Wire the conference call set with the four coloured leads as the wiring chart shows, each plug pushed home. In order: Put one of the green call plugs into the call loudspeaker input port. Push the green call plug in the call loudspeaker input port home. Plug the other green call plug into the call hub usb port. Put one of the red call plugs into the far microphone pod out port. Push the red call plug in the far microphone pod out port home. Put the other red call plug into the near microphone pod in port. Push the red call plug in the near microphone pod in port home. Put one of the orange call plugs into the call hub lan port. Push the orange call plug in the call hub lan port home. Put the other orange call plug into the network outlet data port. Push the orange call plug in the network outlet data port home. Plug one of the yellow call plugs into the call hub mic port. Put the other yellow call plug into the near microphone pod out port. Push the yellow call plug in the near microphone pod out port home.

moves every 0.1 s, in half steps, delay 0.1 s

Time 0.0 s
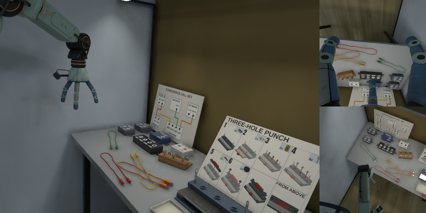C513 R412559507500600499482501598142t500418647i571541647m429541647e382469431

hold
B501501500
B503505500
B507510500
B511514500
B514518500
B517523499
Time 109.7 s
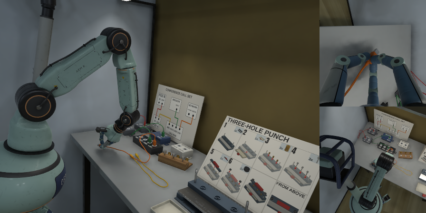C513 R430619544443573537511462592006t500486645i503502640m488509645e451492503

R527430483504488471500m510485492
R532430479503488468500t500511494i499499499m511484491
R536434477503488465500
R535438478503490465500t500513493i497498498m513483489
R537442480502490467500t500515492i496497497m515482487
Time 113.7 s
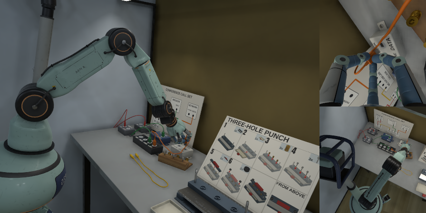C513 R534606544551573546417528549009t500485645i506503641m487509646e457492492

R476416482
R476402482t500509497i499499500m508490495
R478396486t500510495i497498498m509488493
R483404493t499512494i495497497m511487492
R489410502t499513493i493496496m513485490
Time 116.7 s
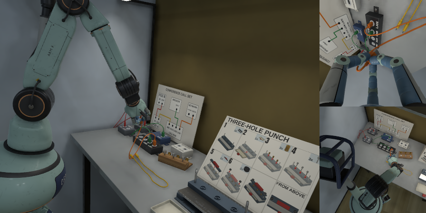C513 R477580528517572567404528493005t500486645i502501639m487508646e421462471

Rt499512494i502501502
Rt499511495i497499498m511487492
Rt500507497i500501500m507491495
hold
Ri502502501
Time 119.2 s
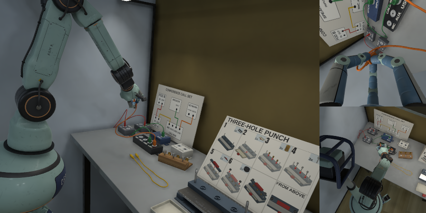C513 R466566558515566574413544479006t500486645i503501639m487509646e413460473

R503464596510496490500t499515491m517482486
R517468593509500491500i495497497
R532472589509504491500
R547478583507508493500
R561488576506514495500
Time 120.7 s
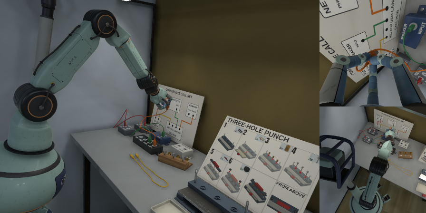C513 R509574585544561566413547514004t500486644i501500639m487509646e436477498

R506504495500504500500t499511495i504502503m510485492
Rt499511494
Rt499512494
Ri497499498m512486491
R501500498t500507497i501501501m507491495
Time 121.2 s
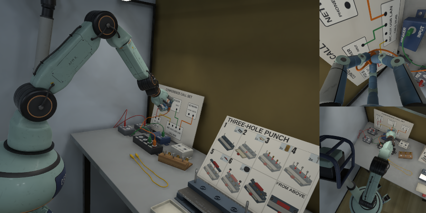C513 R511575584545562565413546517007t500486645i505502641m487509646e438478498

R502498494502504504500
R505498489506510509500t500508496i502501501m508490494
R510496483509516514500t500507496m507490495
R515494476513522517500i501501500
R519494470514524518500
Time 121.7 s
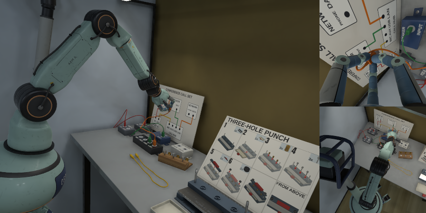C513 R513575580547562563412536530008t500486645i505503641m487509646e437477497

R523492465516526519500
R522492462516528519500
R527498455514528518500t500508496i499499499m508490494
R532504452514528515500t500507497i500499500m507490495
R540516445514530515500
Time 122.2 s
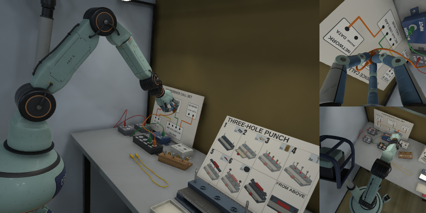C513 R519574570552561560417517554008t500486645i505503641m487509646e438475493

R543534440509528514500
R546554437500524510500i500501500
R546570439493516503500
R540578445485504497500t500509496i499500499m508490494
R529582452476494492500t500508496i501500500m507490495
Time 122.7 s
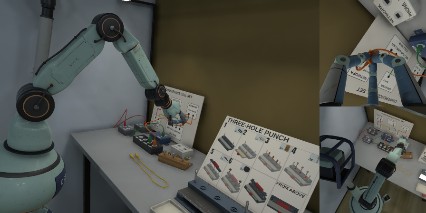C513 R531587554558564550429510570009t500485645i506503642m487509646e445480492

R518584458471486489500
R508580471471482489500t500509496i498499500m509489494
R503566482476484492500t500508496i499500500m507490495
R500544493483486493500
R500524500491490496500i501501500
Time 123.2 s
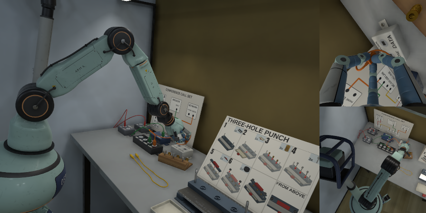C513 R534608545557570542422531554008t500486645i505503641m487509646e455491494

R500508500t500507497
hold
hold
hold
R498512499
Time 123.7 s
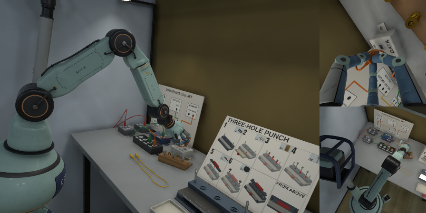C513 R534610545557571542421533551009t500485645i506503641m487509646e457493494

R497522498
R498516499
hold
hold
R500504503
R501510506
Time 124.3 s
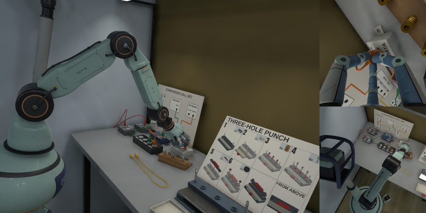C513 R534612545557571542421533551009t500485645i506504641m487509646e458495495

R500510503
R500508500
hold
Rt500508496i499499500
Rt500510495i497498498m510489493
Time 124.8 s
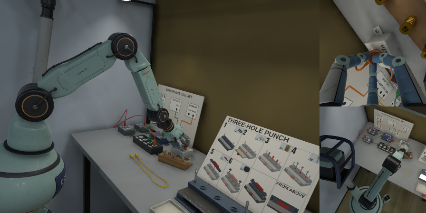C513 R534614545557571542421533551009t500485645i506503641m486508646e459496496

Rt500512494i495497497m512487492
R500504500t500514493i492496495m515485489
R502510501t500515492i492496495m517484488
R502514501t500516491m517483487
Ri495497496
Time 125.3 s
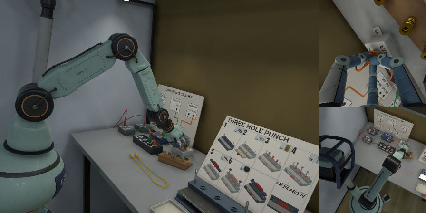C513 R534615545557571542421533551005t500486645i501501639m487508646e459497496

hold
hold
R500502500t500508496i498499499m509491494
R500500500t500500501i500500501m501500500
Rt500501500m500499500
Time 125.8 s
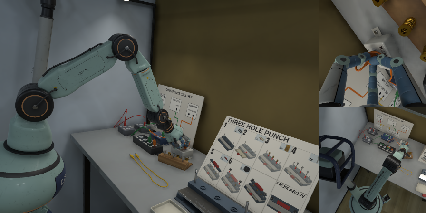C513 R534615545557571542421533551005t500485645i501500638m486509646e459497496

R502500501t500501500m501499500
hold
hold
Rt500499499i503502500m499500499
Rt500498499
hold
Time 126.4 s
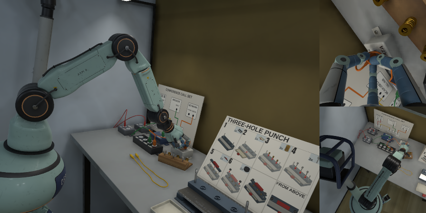C513 R534615545557571542421533551007t500484646i501501639m485510647e459497496

Rt500499499m499499499
hold
hold
Rm500500501
Rt500501501
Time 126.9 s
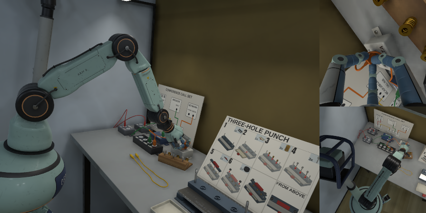C513 R534615545557571542421533551011t500482644i504502639m484509646e459497496

Rt500498501i511506506m501500500
R500498500t500502500i507504505m506497497
R502486504t500504499i503501503m509495496
R505476506t500503499i497498500m505497498
R504480505t500501500i498499500m501498500
Ri503502502m498500501
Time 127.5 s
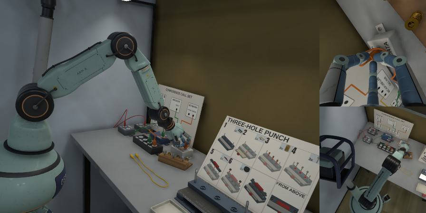C513 R535612546557571542421533551009t500484644i508505643m489507644e458495496

Rt500496502i509505503m493504503
Rt500496502
hold
Ri503502501
Rt500502500i499499500m502499500
R503500500t500505500i496498500m504497500
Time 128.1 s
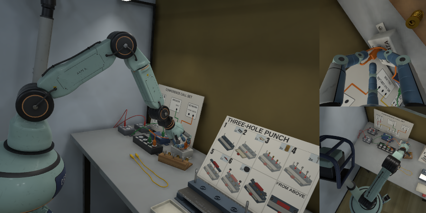C513 R535612546557571542421533551024t500480647i517510646m483510647e458495496

R506500499t500505500
R504500498t500505500i496498500m504497500
Rt500505500i496498500m505498500
R498502499t500505500i496498500m505498500
R496504499t500501499i498499499m502499499
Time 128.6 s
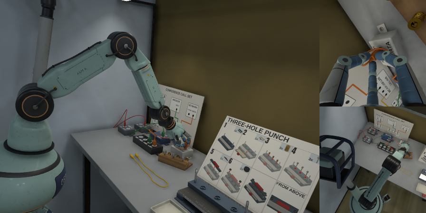C513 R536612546557571542421533551012t500487647i513507647m488507647e458495495

R496504502t500505497i493496496m507496496
hold
Rt500507497m508496496
R500502500i493496497
hold
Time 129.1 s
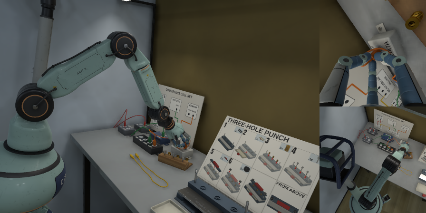C513 R535612546557571542421533551007t500488646i510506646m490505646e458495495

Rt500506498
hold
R502504501
hold
hold
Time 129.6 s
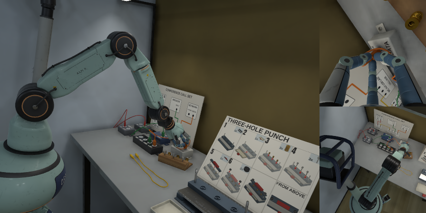C513 R535612546557571542421533551007t500489647i510506646m490505646e458495495

R500508500
R498512499
R498514499
R498516499
R498518499
R497520500
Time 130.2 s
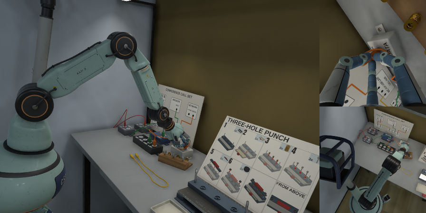C513 R535613546557570542421534551006t500488647i509505645m489504646e459496495

R497522500
R499524502
hold
hold
R500508500
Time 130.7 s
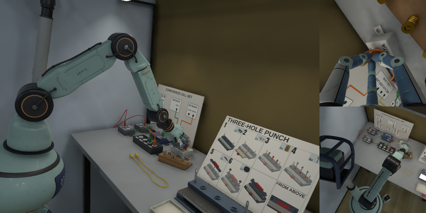C513 R534614546558570542421534551006t500488647i507504645m489504646e459497496

R498498499t500503498i500500499m505500498
R498498499t500497499i506503501m498503499
R500500500t500492500i510506502m494505500
R500500500t500492501m492505501
hold
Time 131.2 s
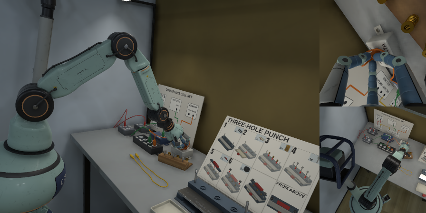C513 R534613545557571542421533551011t500485646i511506645m488506645e458496496

R498496499t500497500i503502501
R489478492500502500500i502501500
R479462485503504502500
R477456484509514509500
R481464486511524515500
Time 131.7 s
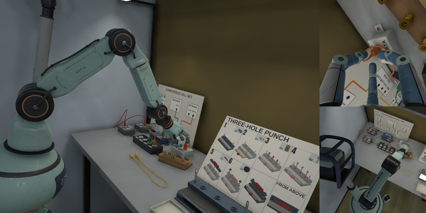C513 R531608543557571542422531554025t500479647i518510646m482510647e454489493

R484468491514530518500
R489470492516530519500
R489470492516530519500
R490472493514530518500
R487478493514528518500
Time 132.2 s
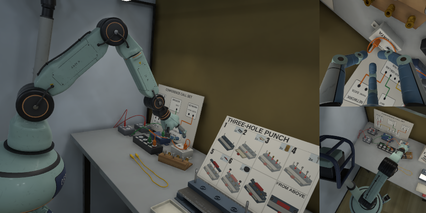C513 R528600541556574537435512575026t500479647i518510646m482510647e449483491

R483484493516528519500
R480492490515530521500
R480500490513528519500
R480502493513528519500
R479504492514528522500
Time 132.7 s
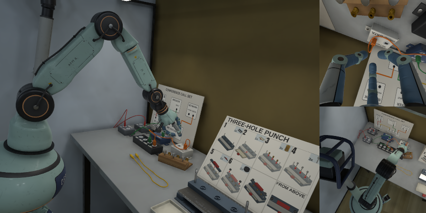C513 R523596538552579532458491590026t500479647i518510646m482510647e444479490

R480504490512528521500
R481504492512528521500
R481502492512530521500
R481502492512530521500
R481502492512530521500
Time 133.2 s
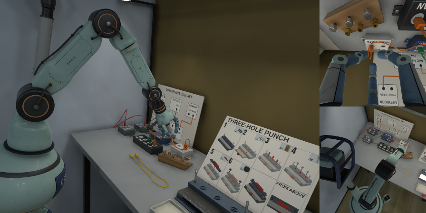C513 R517598536544585529488474596026t500479647i518510646m482510647e443477489

R483502493510530520500
R483502493510530520500
R483502493512528518500
R481500492513530519500
R481500492512530521500
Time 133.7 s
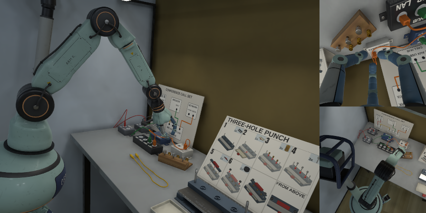C513 R511598533535590527524464590026t500479647i518510646m482510647e441476487

R483502493510530520500
R483502493510530520500
R483500493510530520500
R484500491510530520500
R484502491510530520500
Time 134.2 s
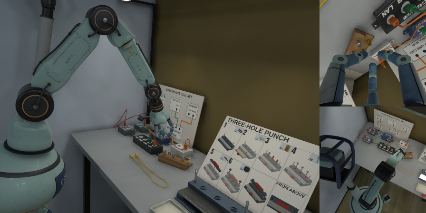C513 R506598531526593527555463574026t500479647i518510646m482510647e440475486

R483502493509530521500
R483500493509530521500
R484500491510530520500
R484502491510530520500
R483502493509528521500
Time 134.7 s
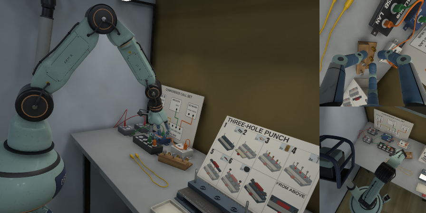C513 R502598529517594530579469553026t500479647i518510646m482510647e440474484

R483502493508530523500
R484502491508530520500
R484504491508530520500
R484504491508530523500
R483504493508530523500
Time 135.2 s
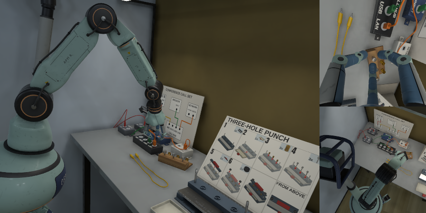C513 R497599527507594533595483526026t500479647i518510646m482510647e441474482

R484504491506528522500
R484506491506528522500
R483506493506530522500
R484508491505530523500
R484508491507528525500
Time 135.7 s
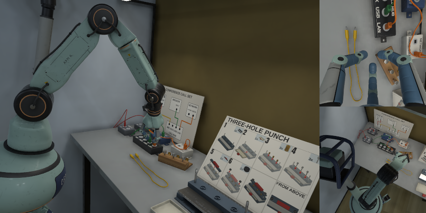C513 R492600525498592539600503498026t500479647i518510646m482510647e443475481

R486508492507528525500
R486510492505528523500
R486512492505528523500
R486514492505528523500
R487516493504528525500
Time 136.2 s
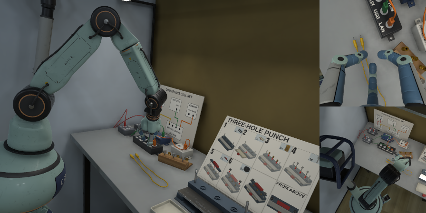C513 R487603523488588546591529469026t500479647i518510646m482510647e447478479

R489516495504528525500
R489516495504526525500
R487518493504526525500
R489520495504526525500
R491520496505528528500
